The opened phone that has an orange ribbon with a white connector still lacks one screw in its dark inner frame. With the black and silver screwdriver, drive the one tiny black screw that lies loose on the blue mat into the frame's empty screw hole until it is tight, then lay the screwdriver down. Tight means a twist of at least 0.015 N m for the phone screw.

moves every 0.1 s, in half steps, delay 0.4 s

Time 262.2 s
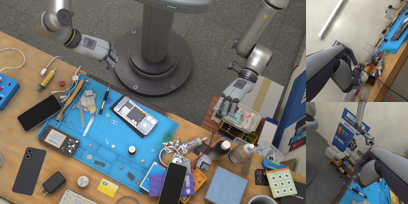C568 R471751389517599503596485478019t516533636i524569638m506570638r487570634 L578760339486570430564560547003t517467613i525431614m506464598r489470588

done
